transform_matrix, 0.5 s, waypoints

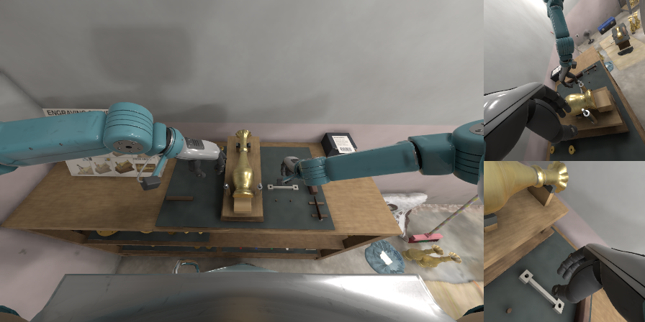R 457 -178 94, 0 0 -100, 100 1 0, 22, tips 15 29 125, 24 65 125, 6 65 125. L 368 90 267, 7 0 -100, -42 91 -3, 27, tips 15 -26 125, 24 -68 126, 6 -68 125. Base. Head 0 52. Camera 111 0 644, 61 0 -79, 0 -100 0
right matrix: -0.012 1.000 -0.004 0.457 1.000 0.012 0.002 -0.178 0.002 -0.004 -1.000 0.094; gripper: 0.022; thumb: 0.015 0.029 0.125; index: 0.024 0.065 0.125; middle: 0.006 0.065 0.125
left matrix: -0.905 -0.420 0.072 0.368 -0.421 0.907 0.004 0.090 -0.067 -0.027 -0.997 0.267; gripper: 0.027; thumb: 0.015 -0.026 0.125; index: 0.024 -0.068 0.126; middle: 0.006 -0.068 0.125
base: 0.000 0.000 0.000
head: -0.001 0.909

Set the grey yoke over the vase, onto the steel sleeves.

right matrix: 0.018 1.000 0.001 0.454 1.000 -0.018 0.001 -0.179 0.001 0.001 -1.000 0.058; thumb: 0.015 0.028 0.125; middle: 0.006 0.066 0.126
left matrix: -0.777 -0.630 0.002 0.369 -0.630 0.777 -0.004 0.166 0.001 -0.004 -1.000 0.196
